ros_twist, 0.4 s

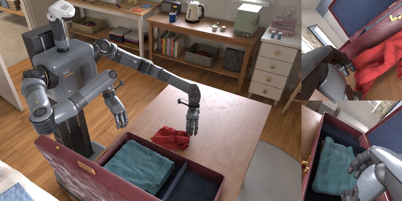R 443 -33 204, 7 -3 -100, 93 -37 8, 36, tips 17 20 123, 26 73 125, 6 73 124, -15 73 121. L 672 264 31, 23 -44 -87, -41 76 -50, 43, tips 17 -18 123, 26 -78 125, 6 -78 125, -15 -78 121. Base. Camera 1117 -671 1054, -48 62 -62, 80 60 -2

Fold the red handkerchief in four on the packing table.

right_twist: {linear: {x: 0.000, y: 0.000, z: 0.000}, angular: {x: 0.00, y: 0.00, z: 0.00}}
right_gripper: {position: 0.036}
right_thumb: {thumb_x: 0.000, thumb_y: 0.000, thumb_z: 0.000}
right_index: {index_x: 0.000, index_y: 0.000, index_z: 0.000}
right_middle: {middle_x: 0.000, middle_y: 0.000, middle_z: 0.000}
right_ring: {ring_x: 0.000, ring_y: 0.000, ring_z: 0.000}
left_twist: {linear: {x: -0.007, y: 0.056, z: -0.001}, angular: {x: 0.00, y: 0.00, z: 0.00}}
left_gripper: {position: 0.051}
left_thumb: {thumb_x: 0.000, thumb_y: 0.003, thumb_z: 0.000}
left_index: {index_x: 0.000, index_y: 0.000, index_z: 0.000}
left_middle: {middle_x: 0.000, middle_y: 0.000, middle_z: 0.000}
left_ring: {ring_x: 0.000, ring_y: 0.000, ring_z: 0.000}
cmd_vel: {linear: {x: 0.000, y: 0.000}, angular: {z: 0.000}}
